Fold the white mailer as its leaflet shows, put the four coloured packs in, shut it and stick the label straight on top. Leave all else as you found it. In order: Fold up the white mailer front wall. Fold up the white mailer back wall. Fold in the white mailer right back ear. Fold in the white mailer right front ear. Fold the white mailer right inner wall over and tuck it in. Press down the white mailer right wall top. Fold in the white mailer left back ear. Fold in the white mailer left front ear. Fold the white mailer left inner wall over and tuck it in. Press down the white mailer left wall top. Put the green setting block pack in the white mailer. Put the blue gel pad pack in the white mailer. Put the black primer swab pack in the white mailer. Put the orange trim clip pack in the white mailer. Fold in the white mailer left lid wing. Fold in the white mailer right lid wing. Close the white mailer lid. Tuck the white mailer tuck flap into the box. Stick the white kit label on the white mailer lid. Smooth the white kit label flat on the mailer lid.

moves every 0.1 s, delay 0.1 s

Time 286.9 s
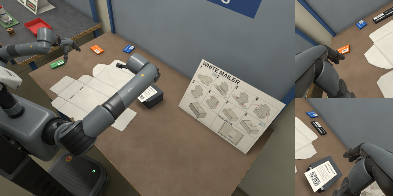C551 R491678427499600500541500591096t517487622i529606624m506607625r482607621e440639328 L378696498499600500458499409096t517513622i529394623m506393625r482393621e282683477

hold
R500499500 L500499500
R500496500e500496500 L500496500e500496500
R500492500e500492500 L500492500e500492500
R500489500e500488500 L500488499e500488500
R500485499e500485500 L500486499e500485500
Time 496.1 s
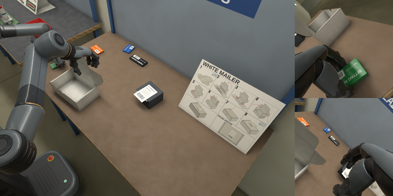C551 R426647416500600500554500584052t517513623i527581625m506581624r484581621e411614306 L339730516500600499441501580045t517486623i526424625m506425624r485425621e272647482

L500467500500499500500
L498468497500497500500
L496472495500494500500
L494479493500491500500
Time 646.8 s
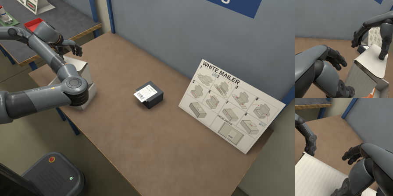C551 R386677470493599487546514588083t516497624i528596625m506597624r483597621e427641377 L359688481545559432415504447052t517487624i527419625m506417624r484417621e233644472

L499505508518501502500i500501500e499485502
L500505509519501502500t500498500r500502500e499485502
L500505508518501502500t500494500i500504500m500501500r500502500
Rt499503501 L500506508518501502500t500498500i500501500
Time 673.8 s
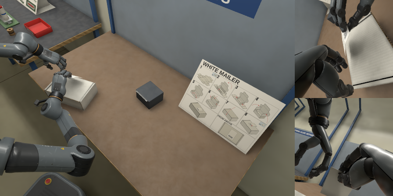C551 R383688445504545589516412544000t517539623i524551624m506551625r487551620e433674324 L363696467488597523401487502042t516483623i526424625m506424624r485424621e259637437

L500500500
hold
hold
R501500500
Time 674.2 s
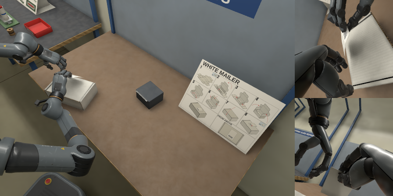C551 R383688445504545589516412544000t517539623i524551624m506551625r487551620e433673324 L363696467488597523401487502042t516483623i526424625m506424624r485424621e259637437

hold
hold
hold
R499510500
R498520500500501500500
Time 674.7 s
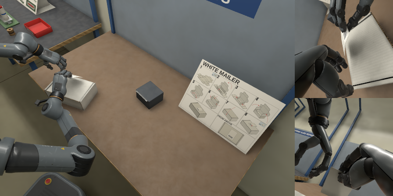C551 R384688445504545589516412544000t517539623i524551624m506551625r487551620e433673324 L363696467488597523401487502042t516483623i526424625m506424624r485424621e259637437

R498521498
R498516495
R497513492
R496511491
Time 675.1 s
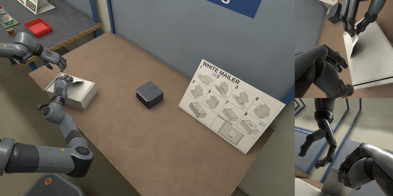C551 R383697444505545589516412544000t517539623i524551624m506551625r487551620e431676324 L363696467488597523401487502042t516483623i526424625m506424624r485424621e259637437

R497510492
R498510493
R498511493e500500499
R498510493
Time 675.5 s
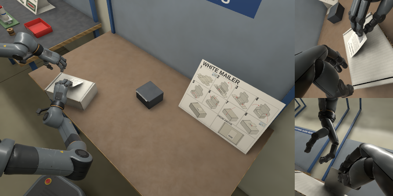C551 R382701441505545589516412544000t517539623i524551624m506551625r487551620e430678322 L363696467488597523401487502042t516483623i526424625m506424624r485424621e259637437

hold
R499502498
hold
R500500500
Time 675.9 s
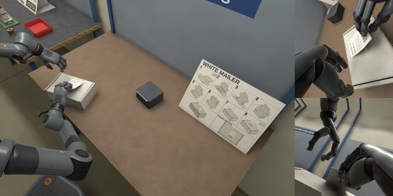C551 R381703439505545589516412544000t517539623i524551624m506551625r487551620e430678321 L363696467488596523401487502042t516483623i526424625m506424624r485424621e259637437

L502500499
L512504494
L524509489
L530511486
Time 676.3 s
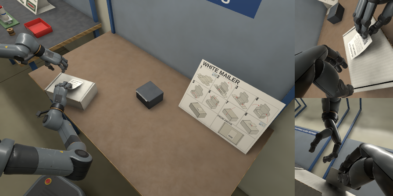C551 R381703439505545589516412544000t517539623i524551624m506551625r487551620e430678321 L367697465488597523401487502042t516483623i526424625m506424624r485424621e261638438

L531511486501501500500
L530510487e528506503
L526511488500501500500e524507501
L517511492e516506500
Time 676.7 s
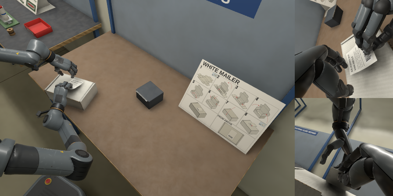C551 R381703439505545589516412544000t517539623i524551624m506551625r487551620e430678321 L380702460488596524401487502042t516483623i526424625m506424624r485424621e272642439

L507513496e507507499
L502512499
L500513500
L499512500
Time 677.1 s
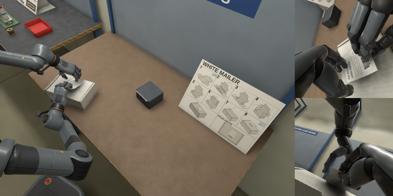C551 R381703439505545589516412544000t517539623i524551624m506551625r487551620e430678321 L383707458488596523401487503042t516483623i526424625m506424624r485424621e277645439

L500511500
Rt500509497i499492497m500496499 L499509499
L498508500
Li500496501
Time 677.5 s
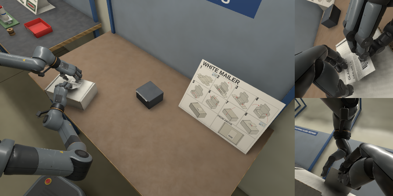C551 R381703439505545589516412544000t516538623i524551624m506551625r487551620e430678321 L384709458489597524401488503040t516483623i526427624m506424624r485424621e277647439

hold
Li500495501
Li501494501
Rt501507498i500494498 Li501493501
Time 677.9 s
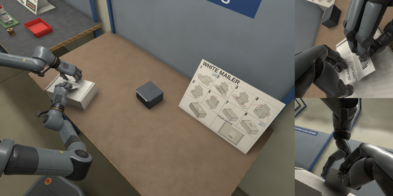C551 R381703439505545589516412544000t516538623i524551624m506550625r487551620e430678321 L384709458490597524401489503040t516483623i526427624m506424624r485424621e277647439

Rt500502499i500498499m500499499
Rt500499500i500501500m500501500r500501500 Li501492501
Rt500499500i500502500m500502500r500502500
Rt500499500i500502500m500503500r500503500 Li501492502
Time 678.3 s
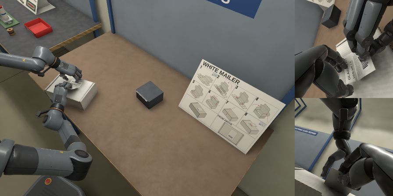C551 R381703439505545589516412544000t516536623i524551624m506551625r487552620e430678321 L384709458490597524401489503041t516483623i526427624m506424624r485424621e277647439

Rt500498500i500503500m500503500r500503500 Li501492502
Rt500494500i501507500m500507500r499507500 Li501491501
Rt501489500i501511501m500513500r499510501
Rt501488500i501510501r499509501 Li501490501
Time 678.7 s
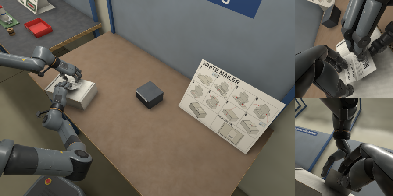C551 R381703439505545589516412544008t516532623i524557624m506557625r486558620e430678321 L383709458490597524401489503041t516483623i526426625m506424624r485424621e277647439

Rt502490500
Rm500502500
Rr500501500 L499508500i501490501
Li501489501
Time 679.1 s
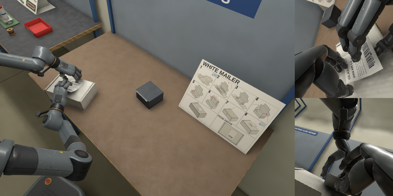C551 R381703439505545589516412544028t517521623i525565625m506566625r486565621e430678321 L383709458490597524401489503041t516483623i526426625m506424624r485424621e277647439

Rt501501500
Rt501502500
Rt501503500 Li501488501
Rt501503500
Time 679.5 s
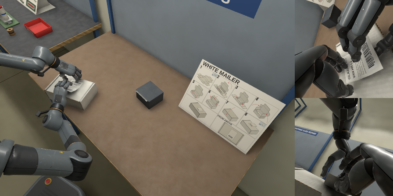C551 R381703439505545589516412544028t517521623i525565625m506566625r486565621e430678321 L383709458490597524401489503041t516483623i526426625m506424624r485424621e277647439

Rt500503500
hold
R501501502t500502500 Li501487501
R502502502
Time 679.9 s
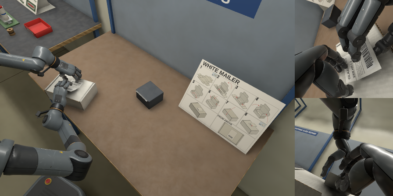C551 R381703439505545589516412544025t517524623i525565625m506566625r486565621e430678321 L383709458490597524401489503041t516483623i526425625m506424624r485424621e277647439

R502502502
hold
Rt500500501
Li501487500
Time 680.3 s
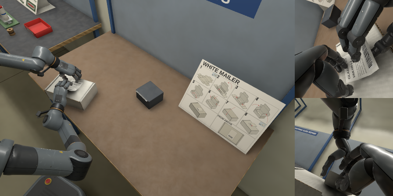C551 R381703439505545589516412544024t517526623i525565625m506566625r486565621e430678322 L383709458490597524401489503042t516483623i526425625m506424624r485424621e277647439

R500501499
R499501495
R497501491 Li501487501
R497500490 Li501487501
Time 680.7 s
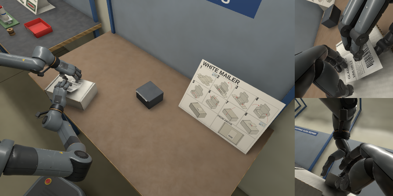C551 R381703438505545589516412544024t517525624i525565625m506566625r486565621e430678321 L383709458490597524401489503042t516483623i526424624m506424624r485424621e277647439

R497501490t500502500
R497502490t500503500
R498501493
Rt500501499 Li501489500
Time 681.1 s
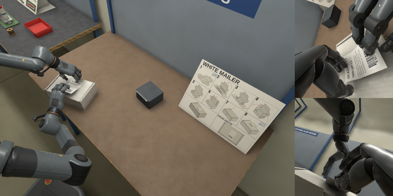C551 R379703433505545589516412544022t517527624i525565625m506566625r486565621e431678318 L383709458490597524401489503043t516483623i526423625m506424624r485424621e277647439

R501501501 Li501489501
Li501490501
hold
R505496490499501500500t500495500i501506500m500505499r499506500 L500504500
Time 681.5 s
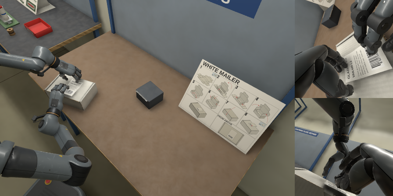C551 R378703432505545589516412544021t517528623i525565625m506566625r486565621e431678317 L383709458490597524401489503042t516483623i526423625m506424624r485424621e277647439

R510486471496502501500t500489500i501511500m500511499r499511500 L500495500
R513482462495502502500t500495500i500505500m500504500r500505500 L501491502i501491500
R510484467496502502500t500494500i501506500m500506500r499506500e512480473 L503492504i500500499
R505490480t500491500i501509500m500509500r499509500 L502501504i499508499
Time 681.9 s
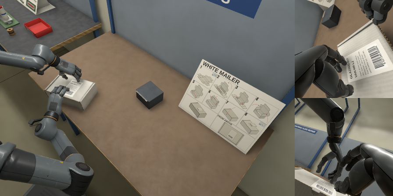C551 R383698421506550586519415548036t517520623i526573625m506573625r485574621e434673307 L383707459488597523401487503047t516483623i527414625m506424624r485424621e277646439

R501496493t500485500i501514500m500515500r499514500 L500513503i499509500
Rt500485500i501514500m500514500r499514500 L499517503
L500510501
R501501501 L498504501
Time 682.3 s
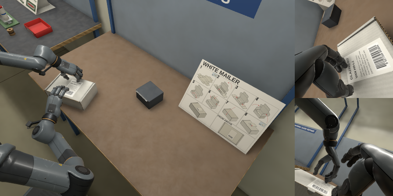C551 R383696417507551586519415549064t517507624i527587625m506588625r484587621e436670303 L384709459489597523401488503042t516483623i526424625m506424624r485424621e278647439

L497495501
L496491496i500501500
L494492485
L493502482
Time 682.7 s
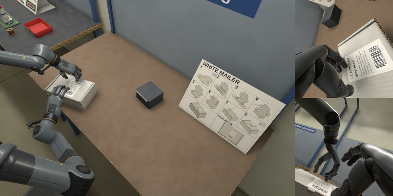C551 R383696418506551586519415549073t517502623i528591625m506591624r483591621e436670304 L384707459488597523401487503042t516483623i526424625m506424624r485424621e277646439

L495514489
L499516497
L501510501
R501501501 L499504501i500497500
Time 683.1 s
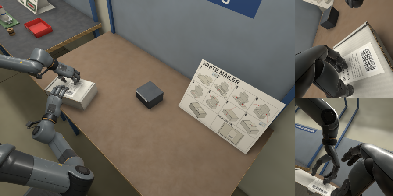C551 R383696417507551586519415549073t517502623i528591625m506591624r483591621e436670304 L382709454489596524401488503041t516483623i526427624m506424624r485424621e275648438

L498494501
R500500501 L496490496i500496501e497491502
L495491488
L494502486i500501500
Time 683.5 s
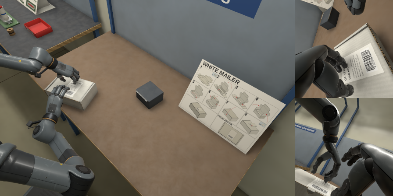C551 R383696418506551586519415549073t517502623i528591625m506591624r483591621e436670304 L381707453488597523401487503043t516483623i526423625m506424624r485424621e274646439

L496514491i500501500
L499516498
L500510501
L498504501
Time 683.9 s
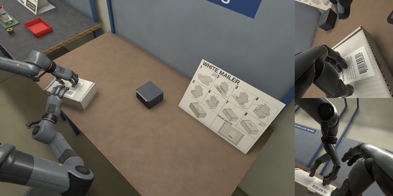C551 R383696417507551586519415549073t517502623i528591625m506591624r483591621e436670304 L380709450489597524401488503041t516483623i526427624m506424624r485424621e273648438

L498494501
L497490496i500497500
L495492488i500499500
L494502485
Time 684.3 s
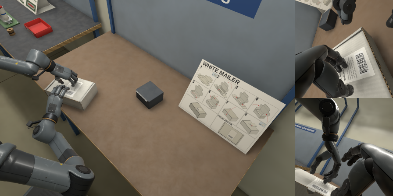C551 R383696418506551586519415549073t517502623i528591625m506591624r483591621e436670304 L379707449488596523401487503042t516483623i526424625m506424624r485424621e272647438

L496514492
L499516498
L500510501
L498504501
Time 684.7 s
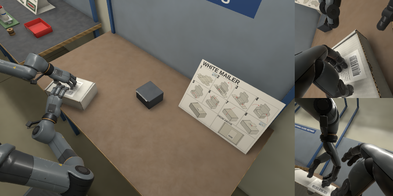C551 R383696417507551586519415549073t517502623i528591625m506591624r483591621e436670304 L379709445489596524401488503041t516483623i526426624m506424624r485424621e271649438

L497494501
L497490496
L495492488
L494502485
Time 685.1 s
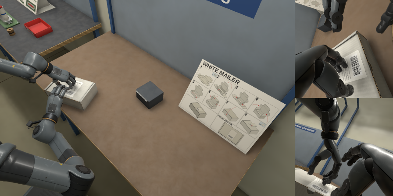C551 R383696418506551586519415549073t517502623i528591625m506591624r483591621e436670304 L378707444488596523401487503042t516483623i526424625m506424624r485424621e270648438

L496514491e499503499
L499517498e501504499
Le501504499
L498504501
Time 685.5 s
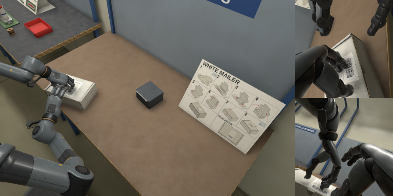C551 R383696417507551586519415549073t517502623i528591625m506591624r483591621e436670304 L377709441489596524401488503041t516483623i526427624m506424624r485424621e269648437

L498494501
L497490497i500497501
L496491489
L494502486i500501500
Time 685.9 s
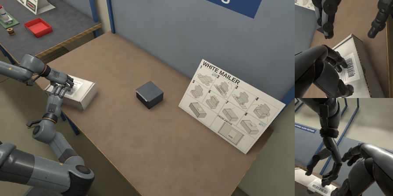C551 R383696418506551586519415549073t517502623i528591625m506591624r483591621e436670304 L376707440488596524401487503042t516483623i526423625m506424624r485424621e269648438

L496514492
L499516498
L500510501
L498509501i500497500
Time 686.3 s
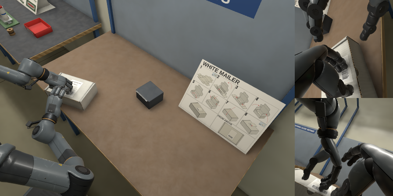C551 R383696417507551586519415549073t517502623i528591625m506591624r483591621e436670304 L375709437489596524401488503041t516483623i526427624m506424624r485424621e268650437

hold
Li500496501
Li500495501
Li500495502
Li501494502
R502499500t500498500i500503500m500503500r500502500 L498505501i501493502m500499500r500499500
